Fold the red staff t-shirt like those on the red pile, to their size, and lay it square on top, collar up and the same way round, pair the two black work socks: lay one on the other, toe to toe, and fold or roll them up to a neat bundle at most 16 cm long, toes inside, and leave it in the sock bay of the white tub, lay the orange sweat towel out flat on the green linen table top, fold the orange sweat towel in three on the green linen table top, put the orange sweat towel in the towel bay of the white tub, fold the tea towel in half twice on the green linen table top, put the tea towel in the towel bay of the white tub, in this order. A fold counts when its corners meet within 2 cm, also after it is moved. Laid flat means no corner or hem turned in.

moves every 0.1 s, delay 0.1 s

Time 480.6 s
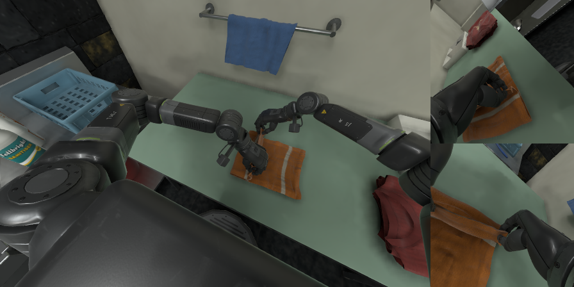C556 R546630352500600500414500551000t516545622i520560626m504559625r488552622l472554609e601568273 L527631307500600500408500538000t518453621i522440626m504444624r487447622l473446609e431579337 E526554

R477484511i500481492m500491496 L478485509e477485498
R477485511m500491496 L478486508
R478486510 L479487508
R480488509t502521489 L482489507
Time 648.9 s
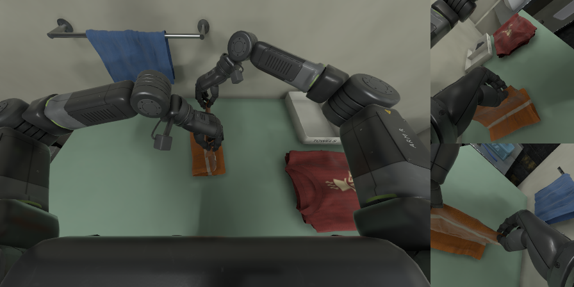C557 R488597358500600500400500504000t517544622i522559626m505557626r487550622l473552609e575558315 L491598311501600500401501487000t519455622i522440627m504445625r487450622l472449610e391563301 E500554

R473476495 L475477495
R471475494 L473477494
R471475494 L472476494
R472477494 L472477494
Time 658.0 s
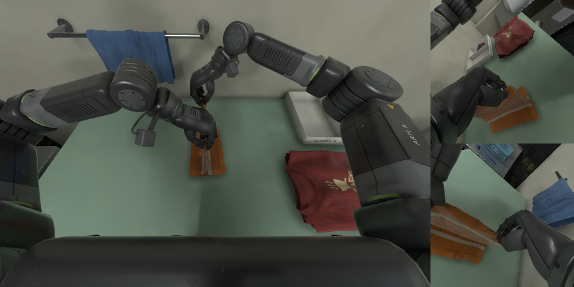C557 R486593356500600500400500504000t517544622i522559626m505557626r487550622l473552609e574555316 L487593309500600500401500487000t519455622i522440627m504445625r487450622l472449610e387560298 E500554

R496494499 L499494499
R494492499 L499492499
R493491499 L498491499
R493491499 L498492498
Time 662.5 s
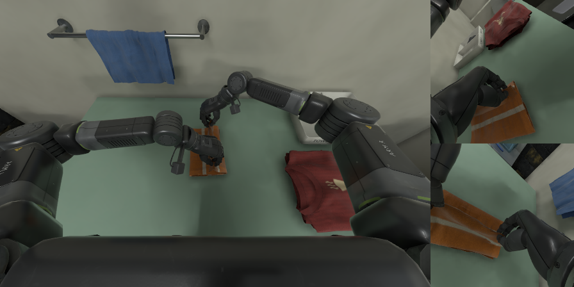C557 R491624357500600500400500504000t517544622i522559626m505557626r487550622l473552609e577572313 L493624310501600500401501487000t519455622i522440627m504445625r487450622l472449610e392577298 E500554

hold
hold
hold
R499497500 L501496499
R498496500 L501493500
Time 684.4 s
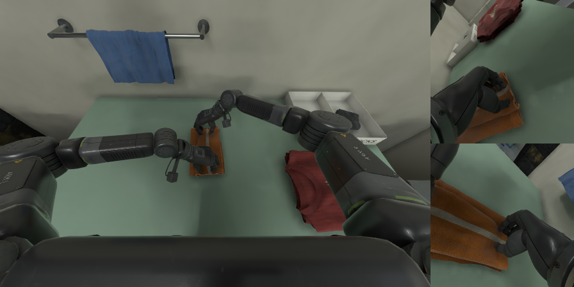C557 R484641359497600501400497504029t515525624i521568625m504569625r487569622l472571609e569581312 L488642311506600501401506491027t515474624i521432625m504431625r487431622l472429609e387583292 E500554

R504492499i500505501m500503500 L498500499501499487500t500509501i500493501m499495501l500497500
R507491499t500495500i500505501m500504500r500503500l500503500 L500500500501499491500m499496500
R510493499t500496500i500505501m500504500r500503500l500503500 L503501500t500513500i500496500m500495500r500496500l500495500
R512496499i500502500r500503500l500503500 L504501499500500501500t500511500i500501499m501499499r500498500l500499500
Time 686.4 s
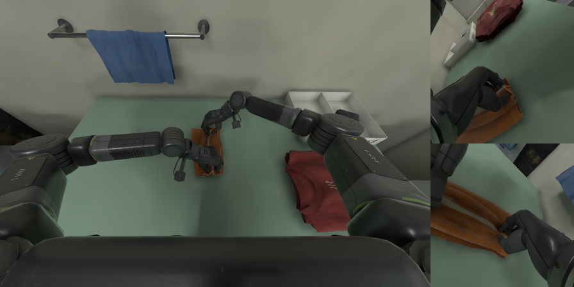C557 R492642359494600501400494504004t517544619i520562624m504563624r487563622l473564609e576582310 L492642312502600500400502490011t516462621i521437624m504434624r487435622l472434610e391584295 E500554

R504500499i500491498r500497500l500497500 L503502500l500503500e503499503
R504500499500500501500t501507497i500490497m500495499 L503502499t500493499i500506499m500504500r500503500e502499503
R504500499500500501500t501513494i500486496m500494498 L503502499t500487496i500509498m500505499l500502500
R504500499500500502500t501514494r500499500l500499500 L504502499500500500500t501483494i500511497m500506498r500503500
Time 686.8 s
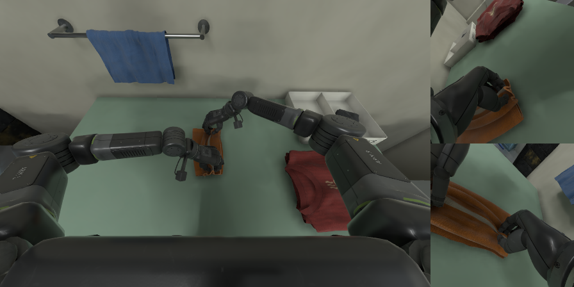C557 R493642359493600501400493504003t517544620i521562624m504561624r487559622l473561609e577582310 L493642312502600500400502490010t517464622i521439624m504437625r487439622l472438610e392584296 E500554

R504500499500500502500t501514493i500486495m501494498r500498500l500499500 L504502499500500499500t501480492i499512496m500507498l500502500
R504500499500500502500t501515493i499485495m501494498l500498500 L504502500t501481492r501503500l500502500
Rt501515493m501493498r500498500 Lt501483494i499510497l500502500
Lt501485495m500504499r500502500l500502500
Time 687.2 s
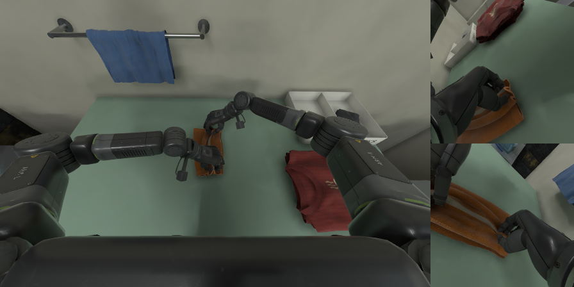C557 R494642359490600501401490504001t517544620i521561625m504560624r487557622l472559609e579583309 L494642312503600500400503491008t517463622i520440624m504440624r488442622l472440610e393584296 E500554

Rl500499500 Lt500487496i500508498
Rt501514494m500494498r500499500l500499500 Lt500490497i500507498r500502499l500502500
Rt501513494i500486495 Lt500493498i501506498m501503499
Rt501516493i500484495m500493498l500499500 L501502499t500487496i500509498m501504499r500502499
Rt501517492 L502502499t501478491i500513495m501507497r500502500
Ri499483494r500499500 Lt501476490i499515495
R502501500t501519492m500492497r500498500l500499500 L502502499t502475489i499515494m500507497l500501500
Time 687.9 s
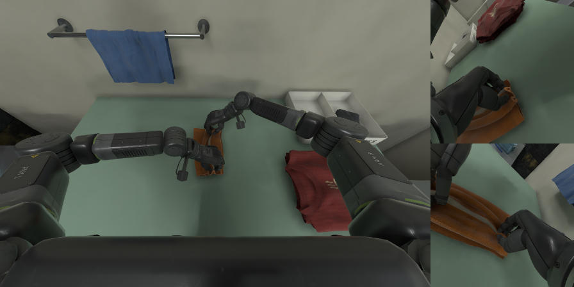C557 R494642359490599501401490504001t517544621i521560626m504559625r487555622l472557609e579583309 L494642312503600500401503491007t517463623i521441625m504441625r487444622l472443610e393584296 E500554

Ri499483494 L502502499m500507497
Rt501519491l500499500 Lt502475489r500502500
Ri499481493m501491497r500499500l500498500 Li500515494m500508497
Rt501519491 Lt502475489
R501500499t501520490r500499500 L501501499t502474489l500501500
R501498499i498481493m500491496l500499500 L501499499i500516494
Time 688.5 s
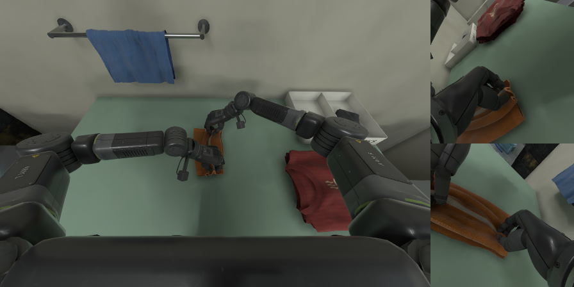C557 R494642359490599501401490504000t518545622i522561626m504558625r487553622l472555609e579583309 L494642312503600500400503491006t517463623i520441625m504441625r487445622l472444610e393584296 E500554

R501496499r500499500 L501497499r500502499
R501493499 L501494499m501508497
R501490499i499481493 L501491499m501509497l500501500
R501488499 L501489499t502474488
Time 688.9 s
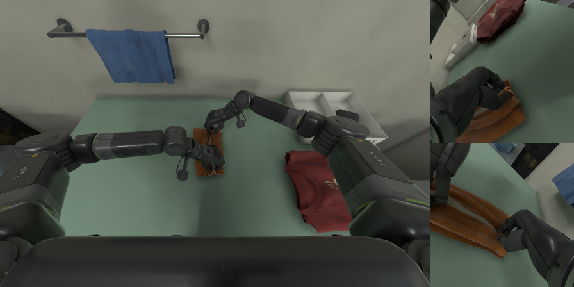C557 R494640359490600501401490504000t517544622i521560626m504558625r487552622l472554609e579583309 L494640311503600500400503491006t517462623i521441625m504441625r487446622l472445610e393584296 E500554

R500487499i499481492m501491496r500499500 L501488499i499517493r501502500
R500488499l500499500 L500488499
R500490499 L500490499t501473488
R500493499 L500493500
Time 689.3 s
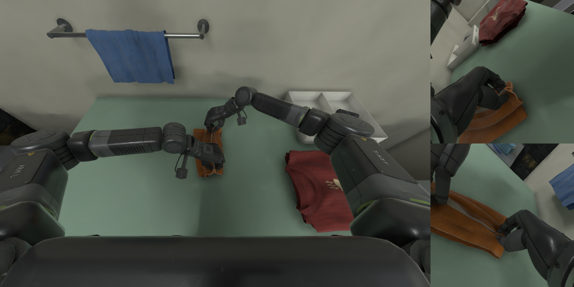C557 R495636358490600501401490504000t518544622i521560626m504557625r487551622l472553609e580581309 L494636311503600500400503491006t518462623i522441625m504442626r488446622l472446610e393582297 E500554

R500495500 L500495499m500509496r500502499l501501500
Li498518493
R500498499
Lm501510496
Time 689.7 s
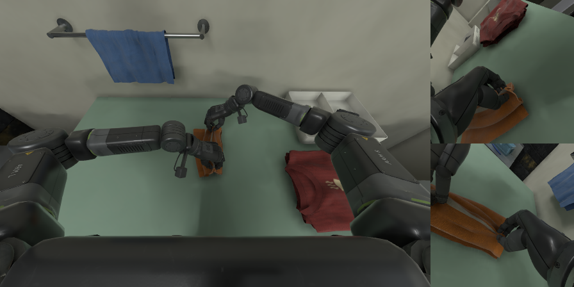C557 R495635359490600501401490504000t518544622i521560626m504557625r487551622l472553609e580580309 L494635311503600500400503490006t518462624i522441626m504442626r487447622l473447610e393581297 E500554

hold
hold
R501498499 L502498499r500502500
R501496499 L503496499500500501500t501472487
R502492499 L505492500500500503500
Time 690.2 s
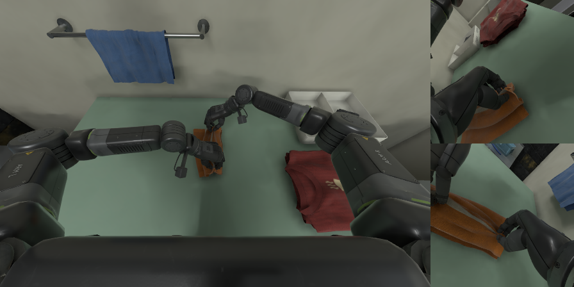C557 R495635358490600501401490504000t518544622i521560626m504557625r487551622l472553609e580580309 L495635311503600500401503490005t518462624i522441626m504442626r487447622l473447610e393581297 E500554

R504489500 L506489499500500504500r500502499
R506487500e506491500 L507486499500500504500l500501500
R506486499500500501500 L508485498500500504500
R505485498 L508484499500500505500
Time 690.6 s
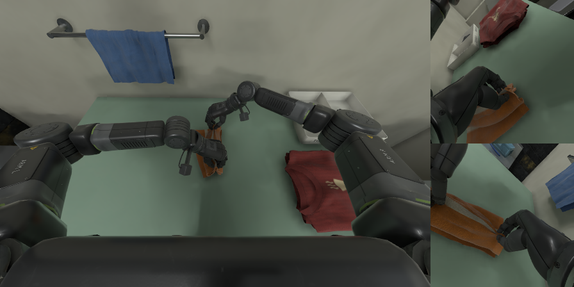C557 R496631359490600501401490504000t518544622i521560626m504557625r487551622l472553609e582578309 L497631311498600500400498490005t518463624i522441626m504442626r487448622l473447610e396579300 E500554

R505485499 L509485499500500505500i498518493
R505485499 L508486500500500505500
R505487499 L507487499499500504500
R503490499 L505490499499500503500i497518493
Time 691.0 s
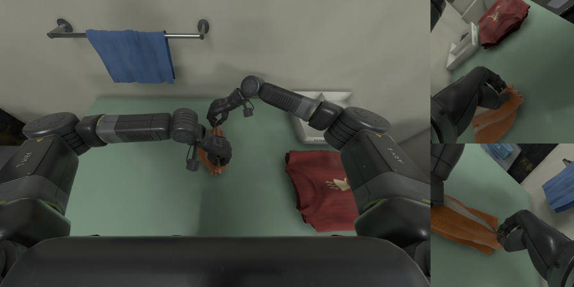C557 R498625359489599501401489504000t518544622i521560626m504557625r487551622l472553609e584575309 L499626311492600500401492490005t518463624i523442626m504443626r487448622l473448610e401576305 E500554

R502493499 L503493499500500502500
hold
Lm500510496
L500499499
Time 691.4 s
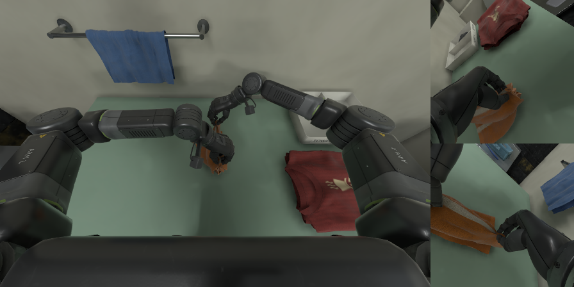C557 R499623358489599501401489504000t518544622i521560626m504557625r487551622l472553609e585574309 L500623311490599499401490491005t517463624i521442626m503443626r487448622l473448610e404574307 E500554

Lr500502500
Lt502470487i499518493
Ll500501500
hold
Li498519492m501510495r501502499
Lt501469486
R500500499 L499501499
R499501499 L498503499500500499500l500501500
R498505500500500499500 L497508499500500497500i498520492
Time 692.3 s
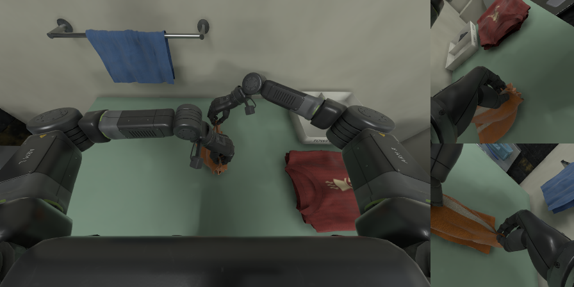C557 R499624358489599501401489504000t518544622i521560626m504557625r487551622l472553609e585574309 L500624311490599499401490491005t518463625i522442626m503443626r488450622l473449610e404574307 E500554

R497507500 L496511499500500496500
R497509499500500499500 L495514499501500496500
R497509499500500499500 L494514499501500496500m502511495
R498509499500500498500 L495514498501500496500
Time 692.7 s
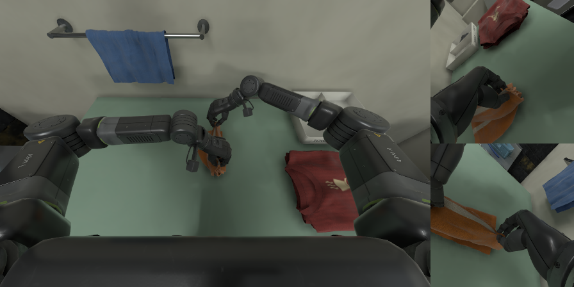C557 R498627359490600500401490504000t518544622i521560626m504557625r487551622l472553609e584575309 L499628311494600499401494490005t518463625i523442626m503443626r488450622l473450610e401577304 E500554

R498509499 L495514498501500496500m501511495
R498507499 L496511498500500497500
R499505499 L497507499500500498500
Lt499477490i497515494m500508496r500499500l500498500
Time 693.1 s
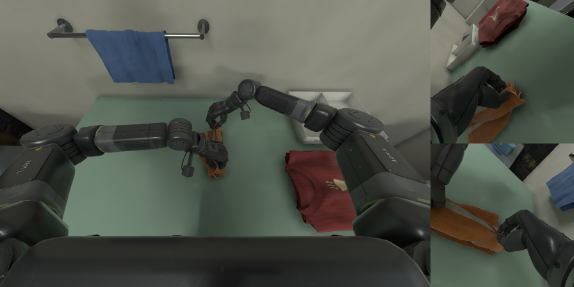C557 R497630359492600500400492504000t518544622i521560626m504557625r487551622l472553609e582577309 L497633311499600500400499491005t518463625i523442626m504443626r488450622l473450610e397581300 E500554

Lt498491497i498506497m500502498r500494500l500495500
R500498499 Lt497501500i498500499m500499499r500493500l499490500
Lt497502500m501499499r500492500l500492500
Lr500496500l500495500
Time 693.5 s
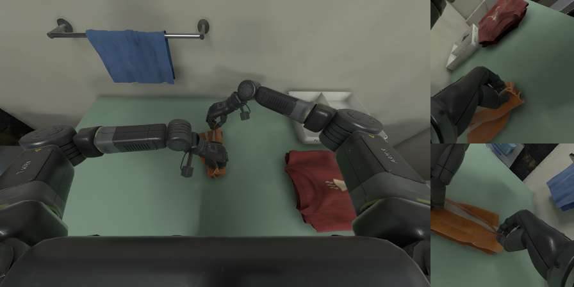C557 R497631359492600500400492504000t518544622i521560626m504557625r487551622l472553609e582577309 L497634311500600500400500490009t517465625i521440626m503441626r488444622l472442609e396581300 E500554

R500499499500500499500 Lt498501499i500501499m501499499r500497500l500497500
Lt498503499i500497499m500496499r500496500l500495500
Lt498503499i500496499m500495499
Lt499503499i500496499
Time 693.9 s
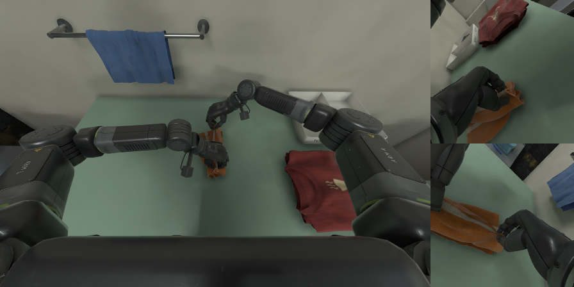C557 R497631359493600500400493504000t518544622i521560626m504557625r487551622l472553609e582577309 L497634311500600500400500490015t515469624i521439625m504438625r488439622l472436609e396581300 E500554

Lt500503500i500497500m500497500r500497500l500497500
Lt501504501i500496501m500497501r500495500l500496500
Lt501504501i500496501m500496501r500495500l500495500
Lt501505500i500494500m500495500r500494500l500494500
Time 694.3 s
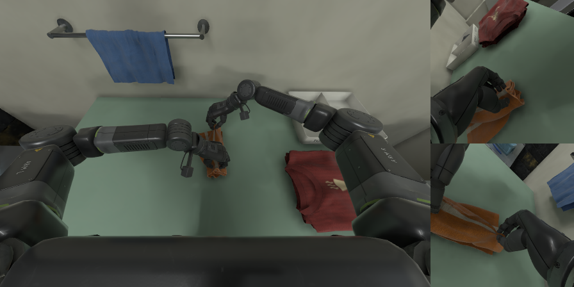C557 R497631359493600500400493504000t518544622i521560626m504557625r487551622l472553609e582577309 L497634311500600500400500490024t514473624i521434625m504434625r488434622l472432610e396581300 E500554

Lm500496500
Lt500503500
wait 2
Lt500502500i500498500m500497500r500497500l500497500
Lt500503500i500497500r500496500l500496500
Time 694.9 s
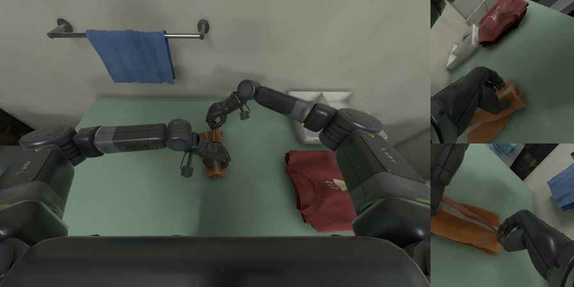C557 R497631359493600500400493504000t518544622i521560626m504557625r487551622l472553609e582577309 L497634311500600500400500490033t515478625i521429625m504429625r488429622l472427610e396581300 E500554

Lm500497500
hold
hold
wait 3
L499499498500500498500m500501500r500501500l500501500
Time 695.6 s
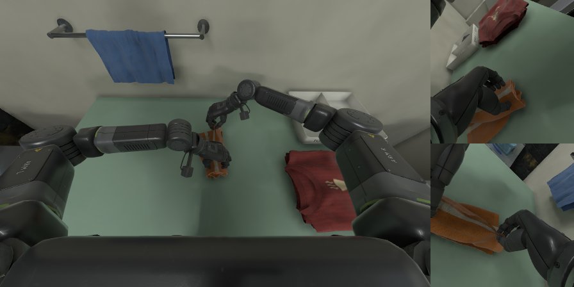C557 R497631359493600500400493504000t518544622i521560626m504557625r487551622l472553609e582577309 L497634311500600500400500490039t515480625i521426625m504426625r487425622l472423610e396581300 E500554

L497498497500501496500t500498500i500502500m500502500r500502500l500502500
L494496495501502493500t501495499i500501500m500501500
L491495493501503490500t500497500i500501500m500502500r500503500e479498484
L488496492501503487500t500497500i500501500l500502500e475498479
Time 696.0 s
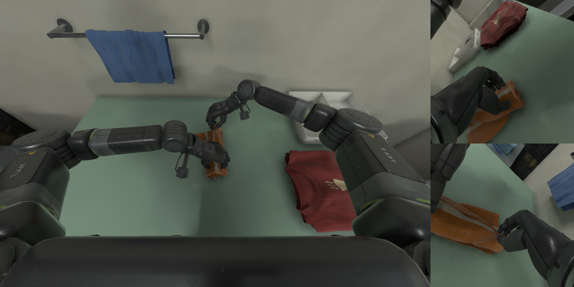C557 R497631359493600500400493504000t518544622i521560626m504557625r487551622l472553609e582577309 L496633310506600501400506492035t515477624i521427625m504427625r488427622l472425610e394582297 E500554

L487498493501504486500t501490498i500505499m500503499r500503500l500503500
L486500495500503486500t500499500i500503500m500503500
L486502497500503486500t500496499i500502500m500502500
L486505499500501487500t499504501i500499501
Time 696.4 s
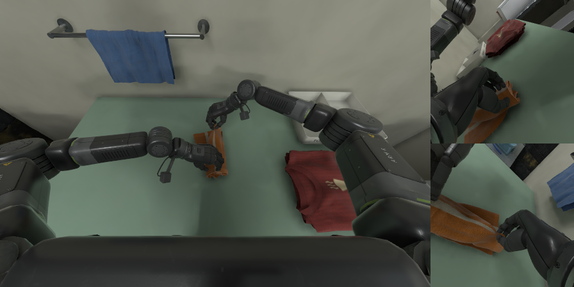C557 R497631359493600500400493504000t518544622i521560626m504557625r487551622l472553609e582577310 L492633308524597500403524497027t516472624i521431625m504430625r488430622l472428610e384581289 E500554

L487508499501500488500i500500501
L491510499501500492500
L495512499t500502500m500499500r500499500
L499513499500500500500
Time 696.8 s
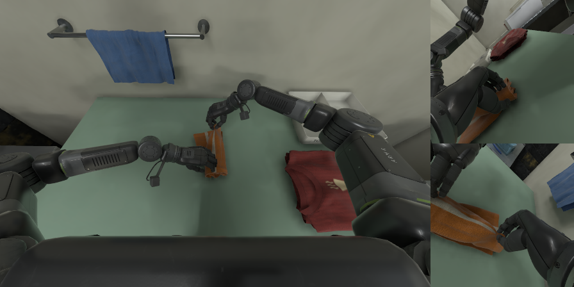C557 R497631359493600500400493504000t518544622i521560626m504557625r487551622l472553609e582577310 L488636308537593501407537497029t515475624i521430626m504431625r488430622l472428610e378583280 E500554

L500514500m500501500r500500499
L500512499500500500500m500501500r500501500
L499511499500500499500i500502499m500499500r500502500l500502500
L499508499t500496499i500504499m500501500r500507500l500507500
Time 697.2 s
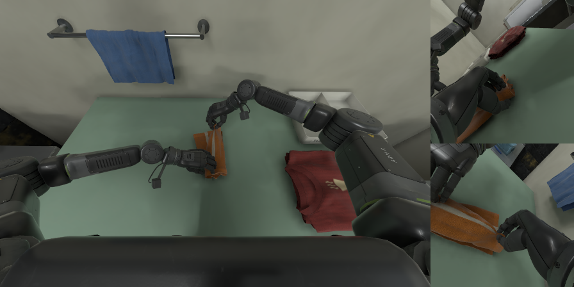C557 R497631359493600500400493504000t518544622i521560626m504557625r487551622l472553609e582577310 L487641308538593501407538497030t515476624i521431626m504431625r488430622l472428610e379586279 E500554

L500505498500500499500t500499500i500501500r500501500l500501500
Lt500497500i500503500m500500501r500505500l501504500
Lt501493499i500505499m500501500
Lt500501501i500499500m500500501r500499500l500497500
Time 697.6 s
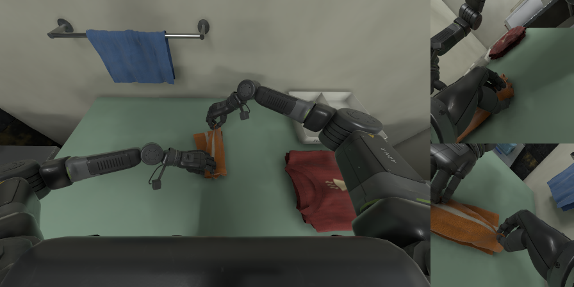C557 R497631359493600500400493504000t518544622i521560626m504557625r487551622l472553609e582577310 L487642308540592502408540497026t515473624i521433625m504431625r487432622l472433610e379588278 E500554

Lt500503501m500500501r500498499
hold
Li500498500r500499499
Lt500502500
L501502499499501502500t500499500i501500500r500504500l500504500
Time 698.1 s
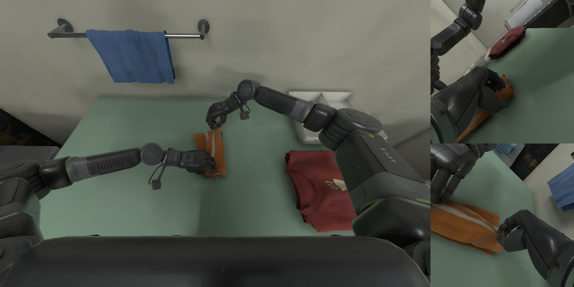C557 R497631359493600500400493504000t518544622i521560626m504557625r487551622l472553609e582577310 L487642308540592502408540497027t515473624i521432625m504431625r487430621l472429610e379588278 E500554

L502502499499501503500t500494499i500503500m500501500r500506501l500506500
L503502499500500503500t501487497i500507499m500503499
L503503498500500502500t502479493i499511497m500505498
L503503498t503475490i499514495m500507498r500504499
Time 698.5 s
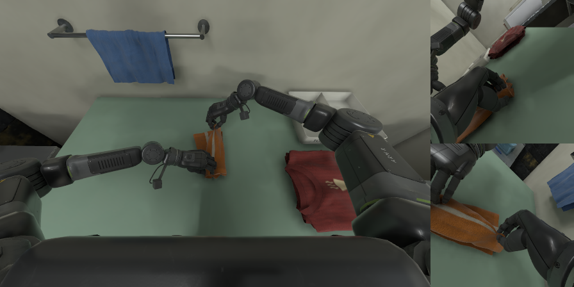C557 R497631359493600500400493504000t518544622i521560626m504557625r487551622l472553609e582577310 L488642308538593502408538497015t516465623i521435625m504433624r487434622l472434610e379587279 E500554

Ll501501500
L502504498499500500500i500510497m500506499l500502500
L502504498i500511497r500502500
L502504498i500512497m501506499r500503500l500502500
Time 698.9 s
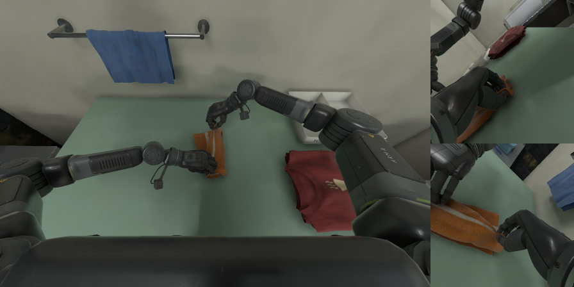C557 R497631359493600500400493504000t518544622i521560626m504557625r487551622l472553609e582577310 L489642308539592502408539497004t516456620i520438624m504436623r487437621l472436610e380587279 E500554

L503504498499500500500t501485493
L503505498499500499500i500513496m501506499r501502500l500502500
L503505498t502484493r500502500
L503505497500501499500m500505499r500502501l500502500
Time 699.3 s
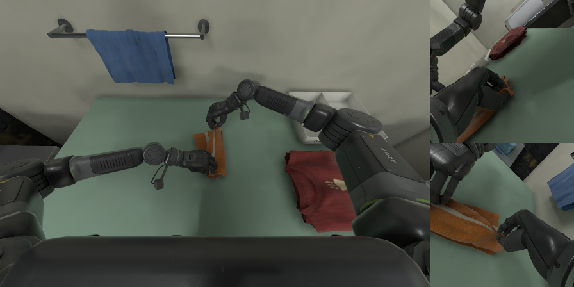C557 R497631359493600500400493504000t518544622i521560626m504557625r487551622l472553609e582577310 L490642309540591502409540497003t517457620i521439624m504439623r488440621l472438610e380588279 E500554

L504505497500501498500t501483492i499513495m500505499
L504505497
Li499514495
hold
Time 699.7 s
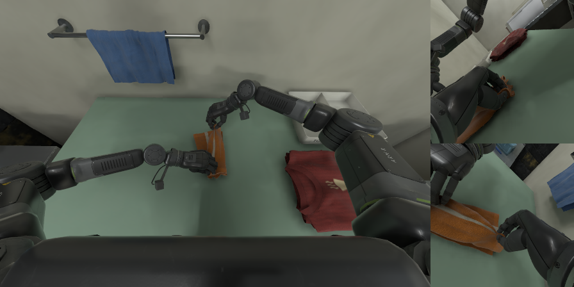C557 R497631359493600500400493504000t518544622i521560626m504557625r487551622l472553609e582577310 L490642309543590502410543498002t517456620i521439624m504440623r487442621l472440610e380590278 E500554

hold
L502504498
L502502498l500501500
L502499498
L501495498e499494504
L500490498t502483492m500505499
L499486499i500515495r500501500
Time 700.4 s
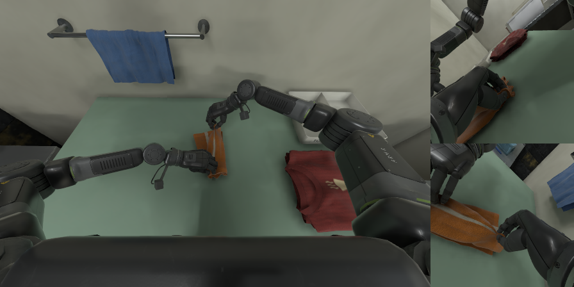C557 R497631359493600500400493504000t518544622i521560626m504557625r487551622l472553609e582577310 L490640308542591502410542498002t517456621i521439625m504440624r487442622l472441610e380589279 E500554

L499484499499500501500t502482492
L499482500500499503500m500505498l500501500
L499482500500498506500r500501500
L499482501500498508500t501481491i499516494m500505498r500501500
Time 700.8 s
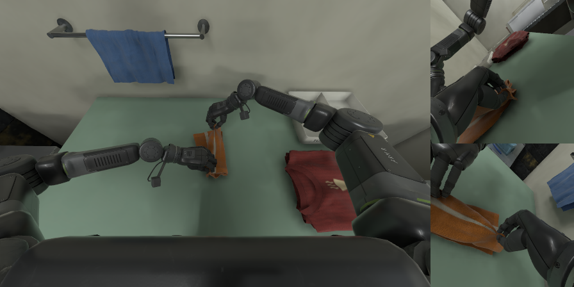C557 R497631359493600500400493504000t518544622i521560626m504557625r487551622l472553609e582577310 L489634308540592502408540497001t517456621i522439625m504441624r487443622l472441610e379585280 E500554

L498483501499498509500l500501500
L498484502499499509500r500501500
L499487501500499507500
L500491501500499505500m501506498
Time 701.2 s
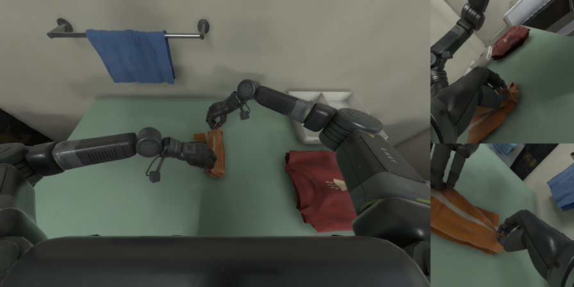C557 R497631359493600500400493504000t518544622i521560626m504557625r487551622l472553609e582577310 L488629309529596501405529495001t517456621i522439625m504441624r487444622l472442610e379579284 E500554

L500494499
L500497499500500502500
Lr500501500
Li498517495
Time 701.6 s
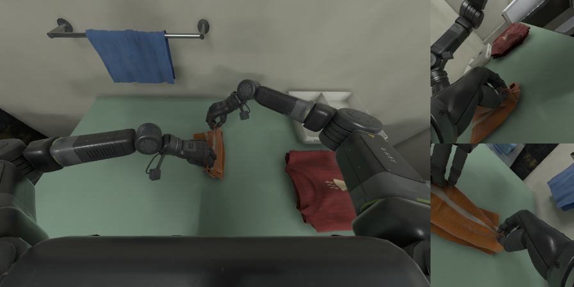C557 R497631359493600500400493504000t518544622i521560626m504557625r487551622l472553609e582577310 L488627309526597502404526494001t517456621i522439625m505441624r487444622l472442610e379577285 E500554

hold
Lt501480490i499517494l500501500
Lt502478490m500506498r500501500
Ll500501500
R500498499501500501500 L501498499500500501500i498517494
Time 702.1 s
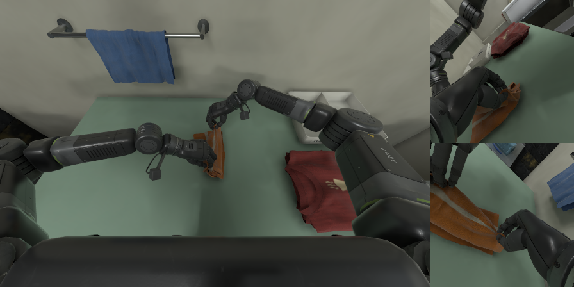C557 R497631359493600500400493504000t518544622i521560626m504557625r487551622l472553609e582577310 L488627309526597502404526494001t518457622i522440626m505442624r487445622l472443610e379577285 E500554

L501497499500500503500t501478489i498518493m500507497r500501500l501501500
R499498499500500502500 L502495499499500507500
R498498500500500503500 L502494499499500511500l500501500e511489517
R498497500500500504500 L503493499499500514500
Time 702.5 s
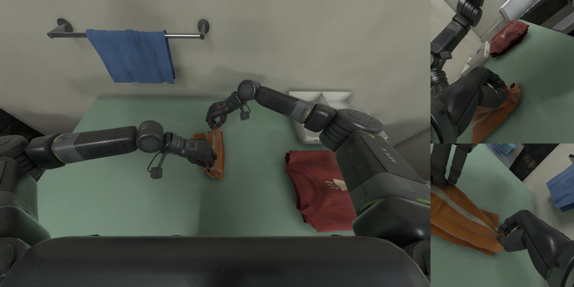C557 R497630359492600501400492504000t518544622i521560626m504557625r487551622l472553609e582577309 L488626309522598501403522494001t517457622i522440626m504442625r487446622l473444610e380576287 E500554

R498497499500500504500 L503492499499499515500t501477489
R498497499500500504500 L503492499499499516500r500501500
R497497499500500504500 L503492499500499516500
R497497499501500504500e502500499 L503492499500500516500l500501500
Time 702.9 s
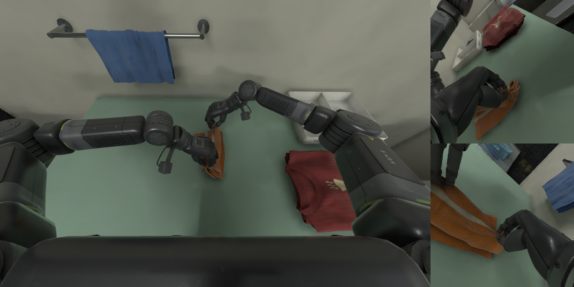C557 R495629359486599501401486504000t518544622i521560626m504557625r487551622l472553609e583579309 L488624309500600500400500493001t517457623i522440626m504442625r487447622l472445610e386571295 E500554

R498497499501500504500 L503492499499500515500m500507497
R498497499501500504500 L503493499499500515500
R498497499500500504500 L502494499499500513500i498518493
R498497499 L502495499499500510500
